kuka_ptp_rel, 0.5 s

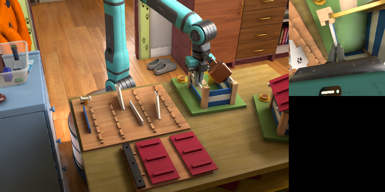R joints -14 -6 111 0 75 29, 574 129 91, 0 0 -100, 25 97 0, 5. Camera 1525 -630 839, -73 39 -56, 47 88 -1

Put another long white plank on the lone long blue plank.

PTP_REL {A1 0.04, A2 0.36, A3 1.13, A4 -0.02, A5 -1.28, A6 -0.04}
GRIP(16.9)
